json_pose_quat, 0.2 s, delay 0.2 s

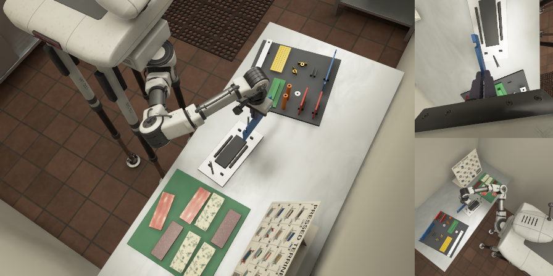R 658 3 204, 1 -1 -100, -100 8 -1, 5. Base. Camera 964 -615 1416, -30 33 -89, 85 53 -9
{"arm": {"position": [0.658, 0.003, 0.204], "rotation": [0.002, -0.680, 0.733, -0.007], "gripper": 0.005}, "base": [0.000, 0.000, 0.000]}

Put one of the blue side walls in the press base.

{"arm": {"position": [0.641, -0.087, 0.170], "rotation": [0.001, -0.662, 0.749, -0.006], "gripper": 0.000}}
